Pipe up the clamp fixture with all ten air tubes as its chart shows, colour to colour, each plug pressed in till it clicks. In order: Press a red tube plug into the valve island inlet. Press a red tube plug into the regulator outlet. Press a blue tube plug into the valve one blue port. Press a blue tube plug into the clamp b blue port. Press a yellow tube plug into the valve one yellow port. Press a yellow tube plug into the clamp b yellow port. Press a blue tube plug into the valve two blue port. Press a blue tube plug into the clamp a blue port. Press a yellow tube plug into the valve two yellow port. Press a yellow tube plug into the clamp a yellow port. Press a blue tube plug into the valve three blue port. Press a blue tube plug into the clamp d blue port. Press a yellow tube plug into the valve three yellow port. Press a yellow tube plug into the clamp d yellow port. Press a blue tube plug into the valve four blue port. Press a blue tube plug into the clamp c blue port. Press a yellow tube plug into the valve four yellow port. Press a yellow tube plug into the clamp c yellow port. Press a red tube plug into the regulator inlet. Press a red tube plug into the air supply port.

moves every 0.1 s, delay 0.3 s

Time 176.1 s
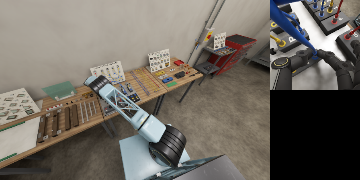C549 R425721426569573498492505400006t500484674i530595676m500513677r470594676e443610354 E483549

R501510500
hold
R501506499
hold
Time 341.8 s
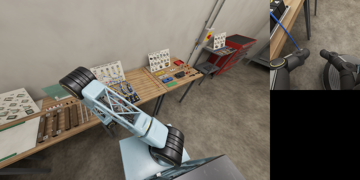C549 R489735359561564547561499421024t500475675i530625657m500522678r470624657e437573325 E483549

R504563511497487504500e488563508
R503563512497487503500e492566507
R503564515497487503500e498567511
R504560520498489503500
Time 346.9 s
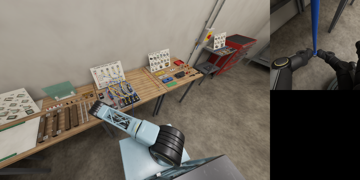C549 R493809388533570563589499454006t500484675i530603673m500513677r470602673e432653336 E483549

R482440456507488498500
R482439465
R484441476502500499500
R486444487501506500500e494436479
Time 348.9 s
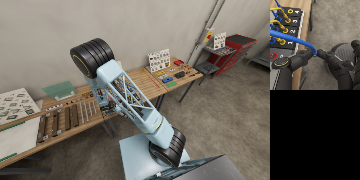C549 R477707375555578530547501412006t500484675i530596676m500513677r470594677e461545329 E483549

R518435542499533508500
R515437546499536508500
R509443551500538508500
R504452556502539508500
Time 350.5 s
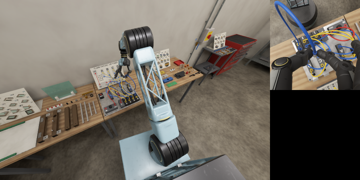C549 R473653434498590457400501507006t500484675i530596676m500513677r470594677e502543361 E483549

R499529512490539507500
R504536511489537509500
R506541510490534511500
R507545508493528510500e521516518
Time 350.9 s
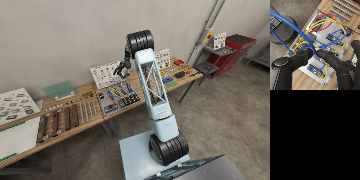C549 R468661439469585457420501560006t500484675i530596676m500513677r470594677e504548366 E483549

R507547506496521508500e515519518
R503549504498513505500
R502551502
R500550501500502501500
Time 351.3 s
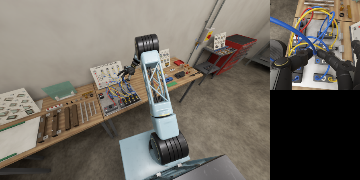C549 R469678442441574466453503588006t500484675i530596676m500513677r470594677e513554374 E483549

R497548503
R493542504e494530515
R491535505
R491525505
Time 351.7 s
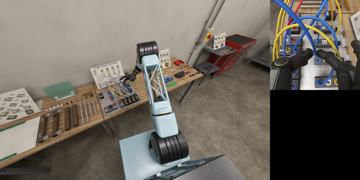C549 R469699443436571470460503591006t500484675i530596676m500513677r470594677e516566382 E483549

R494517504
R497509502
hold
hold
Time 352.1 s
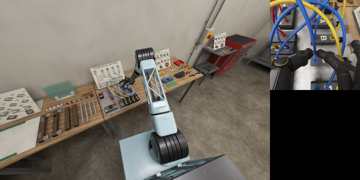C549 R466712445437571470460502591006t500484675i530596676m500513677r470594677e514577387 E483549

hold
R500500500
hold
R500502501
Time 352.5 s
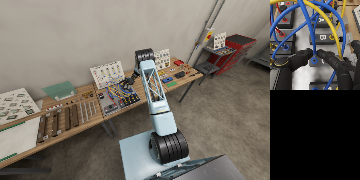C549 R465713446437571471460502592006t500484675i530596676m500513677r470594677e514579388 E483549

R502505501
R504509502
R506513503498501501500
R506516503
R505516502
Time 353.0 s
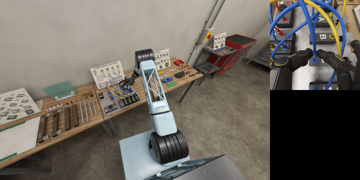C549 R465714446437572471460502592006t500484675i530596676m500513677r470594677e514580388 E483549

R503513501498500500500
R502511500
R503512501498501501500
R503512501
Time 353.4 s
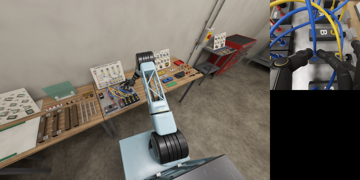C549 R467720447436571470460502592006t500484675i530596676m500513677r470594677e515585391 E483549

R502512501
R501511501
R501510500e498511503
R500508500
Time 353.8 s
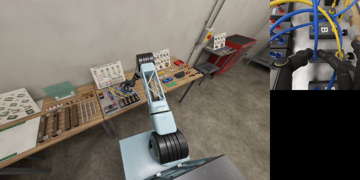C549 R467723447436571470459502591006t500484675i530596676m500513677r470595676e515587392 E483549

hold
hold
hold
hold
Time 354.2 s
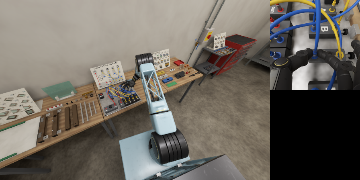C549 R467724447436571471459501591006t500484675i530596676m500513677r470596676e514588392 E483549

R500507500
R500506500t500520491i500501500m500469484r500501499
R500504500t500510496i500512494m500482492r500506497
R500502500t500498500i500523486m500500499r500516491
Rt500492501i500522486m500508501r500527482
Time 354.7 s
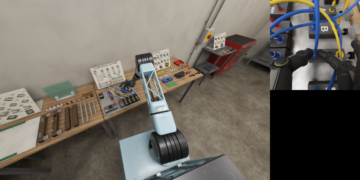C549 R467724447436571471460502591006t500484675i530596676m500513677r470596676e514588392 E483549

Rt500492501i500516489m500509501r500525481
Rt500493501i500510492m500509501r500520484
Rt500497501m500503501r500512489
Rr500508493
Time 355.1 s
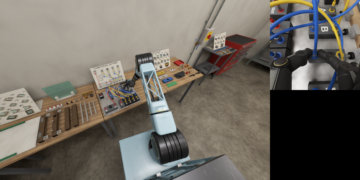C549 R467724447436571470460502591011t500481675i530615665m500516677r470611668e514588392 E483549

R504501501t500501500i500501499r500503497
Rm500499500r500500501
Rr500498502
Rr500497503
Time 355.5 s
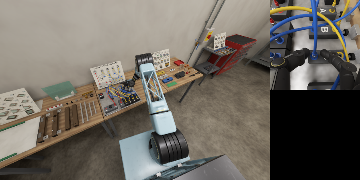C549 R467724447437571470459502591024t500475676i530624657m500523678r470631651e514588392 E483549

Rr500496504
R501502500
R502501500
R504499501
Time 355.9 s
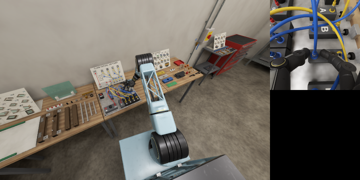C549 R467724447437571470459502591023t500476676i530625657m500522679r470628654e514588392 E483549

R506495503
R509491504
R511483505499501500500
R514475507500501499500m500499499r500503497
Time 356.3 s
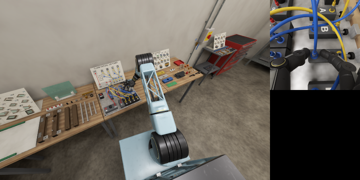C549 R468724447436571470459502591023t500476676i530625657m500522679r470625657e515588392 E483549

R515466508501501499500r500504496
R514460507502501499500
R511453507503501497500r500502498e499465484
R510447507503500496500e495462480
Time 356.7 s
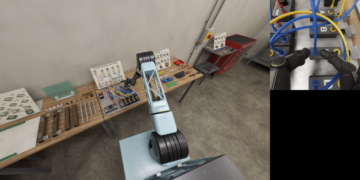C549 R472717449437572470459503591023t500476676i530625657m500522678r470624658e517584390 E483549

R509444505503499495500e494461478
R509443505503499494500e494462476
R510442505503501493500r500502498e494463475
R513444506503502492500t500501500r500501499
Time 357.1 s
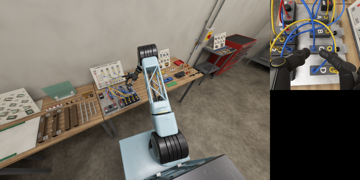C549 R477698452439575474461500592022t500476676i530625657m500521678r470624658e517569384 E483549

R519452509503506492500t500503499i500499501m500497499
R528463512502511492500t500502500i500500499m500500501
R538475515502516492500t500501500i500500499m500500501
R547485518501521491500t500505498i500498502m500493498r500500499
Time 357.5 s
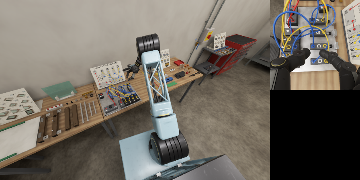C549 R481677454446581478462499592022t500476676i530625657m500521678r470624658e515553373 E483549

R554495520501525491500t500501500i500501499m500499500r500502498e502491492
R557502522501528491500t500504500m500497500e500496496
R558508522500527491500m500498501e500502502
R558512521499526491500t500504501m500496501
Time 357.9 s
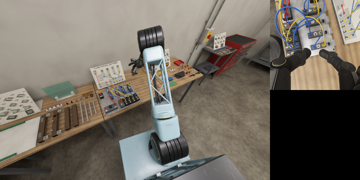C549 R497663461454588492484500599018t500479676i530624657m500519678r470622659e517544366 E483549

R557519520498525492500t500502500i500504496m500496499r500503497
R556525519498523493500t500508497i500502499m500488495r500499500
R555529518498521494500t500502500i500505495m500498500r500503497
R555532518498521494500t500503499i500504496m500496499r500504497e504528522
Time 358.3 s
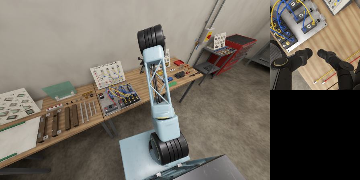C549 R522665470465593508523501597010t500482676i530620661m500516678r470622660e518545367 E483549

R554533517498521494500t500508497i500499501m500489495r500503498e504532523
R552534517498520494500t500500501i500502498m500501501r500505495e505534523
R546538515497519493500t500502502m500500503r500503497
R539543513497519491500
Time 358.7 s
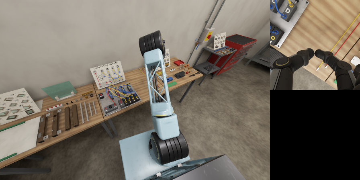C549 R546676477477596513553501585001t500486675i530622659m500510677r470620661e521554375 E483549

R527548510497518489500t500504501m500497501
R517551506498516487500t500506498i500499501m500492497r500503498
R508553503498513487500t500514494i500496504m500480490r500499501
R502552501498510489500t500508496i500493506m500489495r500490508e471548512
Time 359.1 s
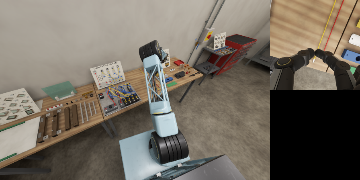C549 R566691484490599513575499566000t500487676i530624657m500509678r470621660e522570385 E483549

R498544501498506492500t500504498i500492506m500494498r500492506e479541509
R498534500499503495500t500503498i500492506m500495498r500493505e488529506
R500522500500501497500t500503498i500492506m500495498r500498501
R500514499m500495498r500497502
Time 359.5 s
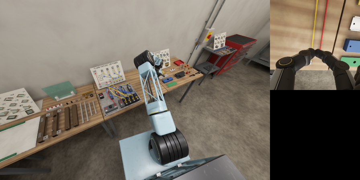C549 R571712485509599509586488550000t500490676i530621660m500508678r470620661e513588391 E483549

R498507500t500503499i500496503r500496502
Rm500496498r500497502
R500500499
Rt500503498
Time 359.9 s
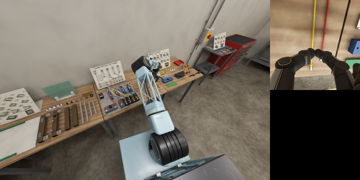C549 R571723486514599507587484548000t500489676i530611667m500508678r470613666e510598393 E483549

R500501500
R500505500i500500499
R501510500500501500500t500502499
R502517500i500501499
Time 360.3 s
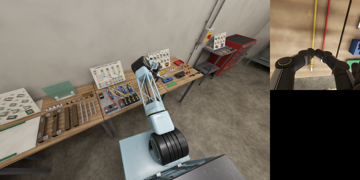C549 R571723485514599508586484548000t500489676i530610668m500508678r470610668e510598393 E483549

R503523500500502500500
R502525500
R502523500m500497499
R501516500
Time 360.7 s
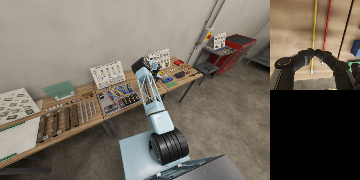C549 R571727486514599507587484547000t500488676i530610668m500508678r470610668e511601394 E483549

R501511498
R502506495
R505505489500501500500t500509495i500501500m500485492r500501499
R511505480t500517491i500498502m500472483r500498501
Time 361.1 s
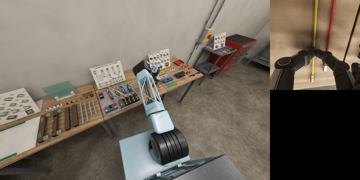C549 R572737485514599507588484546000t500488676i530611667m500508678r470610668e513607396 E483549

R515504472t500520488i500492505m500466478r500494503e500485497
R518503467t500520489r500492505e502483497
R518503466i500493504m500466479r500492505e503483497
R518503465t500520490i500493504r500492504
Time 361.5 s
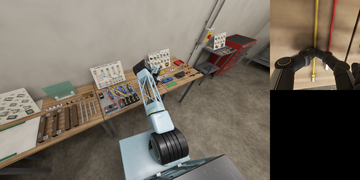C549 R574737482514599508588484545000t500491674i530611667m500508677r470610668e513604396 E483549

R518503464i500493503m500465479r500494503
R518502464t500521490r500495502
R517503467i500496502r500497502
R514503474i500498501m500464479
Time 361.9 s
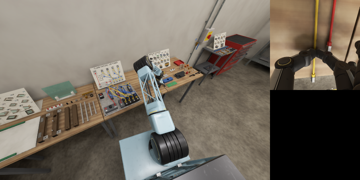C549 R581738469514599508588484545000t500492673i530602673m500508677r470601674e514596394 E483549

R509503481r500498501
R505503489t500521490m500463478
hold
R501503498
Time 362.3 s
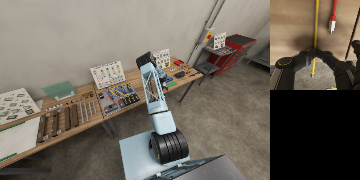C549 R587738456514599508588484545000t500492673i530596676m500508677r470596676e519588393 E483549

Rt500521489
hold
hold
R501500499
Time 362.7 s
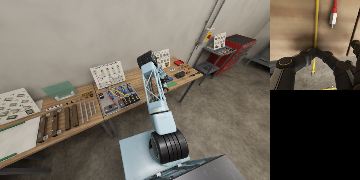C549 R588737454514599508588484545000t500493674i530595676m500508678r470594677e520587392 E483549

R501497498m500463478
R502491495500502499500t500514493i500507496m500472485r500508496
R502487491501504497500t500504498i500517491m500488494r500519490
R503489482501508494500t500493502i500523487m500504500r500522487e475494493
R505494473501513491500t500496501i500520487m500502500r500518488e465501493
R507499468501516489500t500494501i500514489m500505500r500511491e459508493
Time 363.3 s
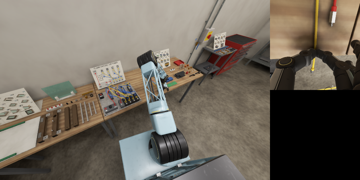C549 R589736452514599507588484544000t500492674i530596675m500508678r470596676e519586391 E483549

R508501467501516489500t500497501i500508493m500502500r500509492e457516494
R506506472500514491500t500495500m500505500
R504510481500510493500t500493500m500507500
R503512490500505496500t500490500m500509500
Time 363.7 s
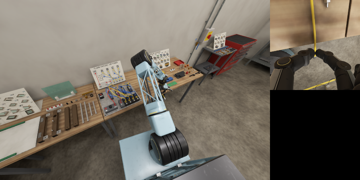C549 R591733442526596506592473528001t500487675i530621661m500511678r470619662e508585389 E483549

R502510495499502498500
hold
R499502500
hold
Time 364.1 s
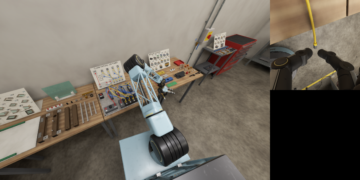C549 R594736434536593502592464514015t500480676i530625657m500518678r470624657e497592388 E483549

hold
R501502502498499500500
R502505504495498499500
R504508506492498499500
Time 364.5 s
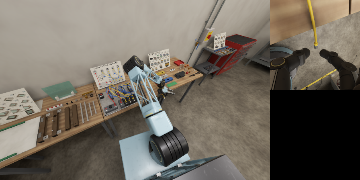C549 R593738433537593501592464514023t500475676i530625657m500522678r470624657e496594388 E483549

R505511507491498499500
R506513505493498499500
R506513501
R505512499499499500500
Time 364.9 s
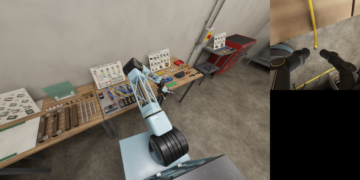C549 R594739435537593496591464519024t500475676i530625657m500522678r470624657e495600389 E483549

R504511499
R504508499
R503505499
hold
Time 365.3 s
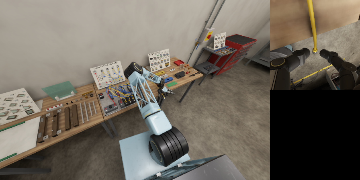C549 R597745436538592490591465523024t500475676i530625657m500522678r470624657e496608392 E483549

hold
R500500500
hold
Rt500502500m500498500
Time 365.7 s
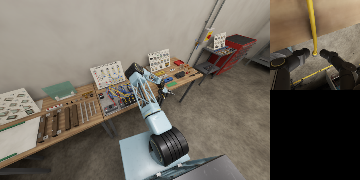C549 R598747435538592490591465523024t500475676i530625657m500522678r470624657e497610392 E483549

Rt500505500m500495500
hold
Rt500505500m500495500
Rt500505500m500495500
Rt500505500m500495500
Rt500502500m500498500
Rt500508496i500497503m500487494r500497503
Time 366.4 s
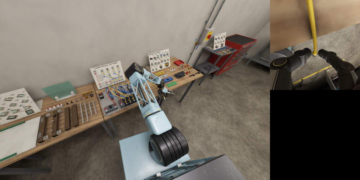C549 R598747435538592490591465523014t500480676i530625657m500517678r470624657e497610392 E483549

Rt500516492i500493506m500473486r500494505
Rt500523488i500493506m500464479r500493506
Rt500522489i500492506m500465480r500492506
Ri500492506r500492506
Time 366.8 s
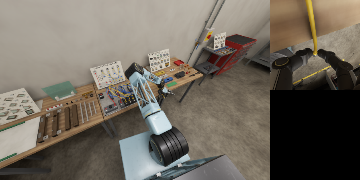C549 R598747435538592490591465523009t500483676i530624657m500515678r470624657e497610392 E483549

Rt500521490i500492506r500492506
Ri500492505r500492505
Ri500492505r500492505
R500499500i500492505r500492505
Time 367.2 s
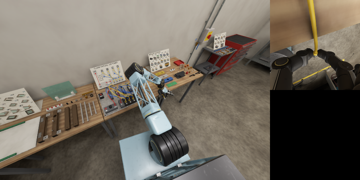C549 R598747435538592490591465523006t500484675i530615665m500514677r470615664e497610392 E483549

R501493499501499502500i500492505r500492505
R501486498502496504500i500493504r500492504e511474499
R503477496504494506500i500496502r500493503e518461498
R503471496504492508500e528447495
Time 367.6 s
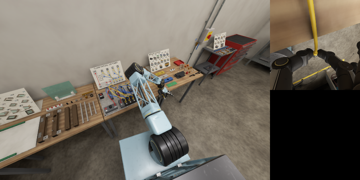C549 R598747435538592490591465523006t500484675i530605671m500514677r470606671e497610392 E483549

R504466495505491510500i500498500r500497502e540439493
R505465495505491511500e546439489
R505464495504492511500i500497501r500498501
R504464495504491511500
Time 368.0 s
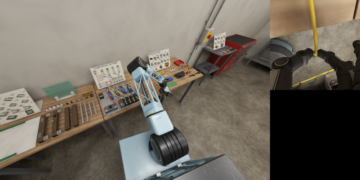C549 R599739434531595497591471529006t500484675i530599675m500514677r470597675e505594391 E483549

R504461494505491512500
R505455493505491513500
R506451494506490514500
R506446494507490514500e543454466
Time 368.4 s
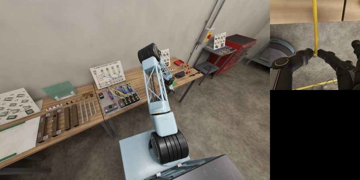C549 R600724432517598507590482540006t500484675i530596676m500514677r470594677e524570385 E483549

R506438494508490514500e537456462
R505431494509490514500e532457458
R505427494511491513500e528459455
R505425495512492513500
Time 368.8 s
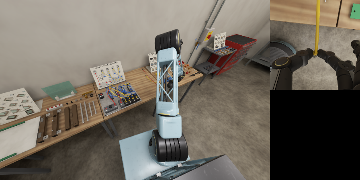C549 R601704430497598517586493551006t500484675i530595676m500514677r470594676e543548372 E483549

R504425495512492512500
R504426495512492512500
R503429495511491512500
R501436494510489512500
